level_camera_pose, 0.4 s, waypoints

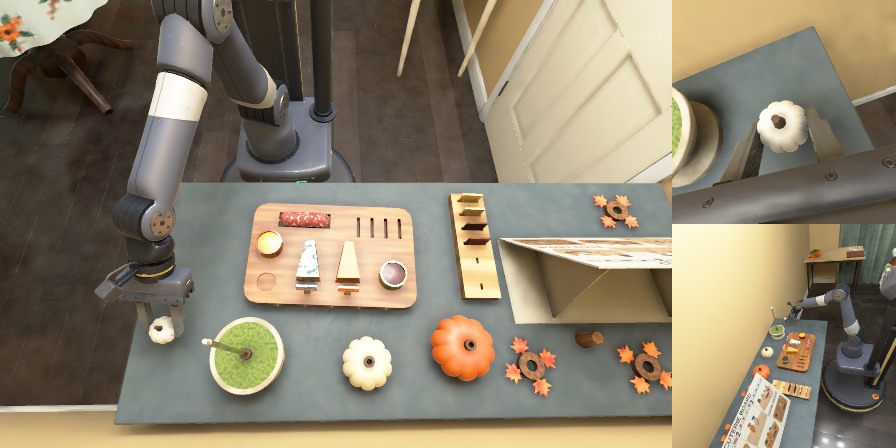R -305 667 88, -5 75 -66, -100 -1 7, 44. Base. Camera 734, 2 91 41, 100 -2 0
R424667272495575434400499507044 B500500500

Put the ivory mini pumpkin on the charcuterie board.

R458659291495576435400499507040
